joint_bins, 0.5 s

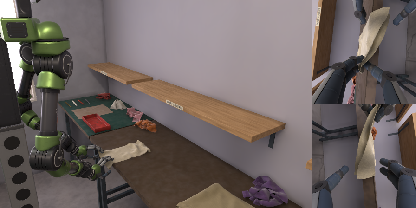R joints -50 -29 84 -48 -24 71, 353 -55 760, 93 34 -13, 14 -1 99, 72, tips 0 -45 146, 12 44 147, -12 44 147. L joints -48 -33 93 -41 -26 61, 347 67 794, 93 -34 -13, -14 0 -99, 0, tips 0 6 147, 12 -7 148, -12 -7 148. Torso joints 688. Base. Camera -125 -1279 1607, 52 78 -33, 83 -56 0

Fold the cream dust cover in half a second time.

148 129 138 166 131 76 151 128 128 128 128 128 128 128 127 128 128 128 128 128 128 128 1 128 128 128 128 128 128 128 128 128 128 128 128 128
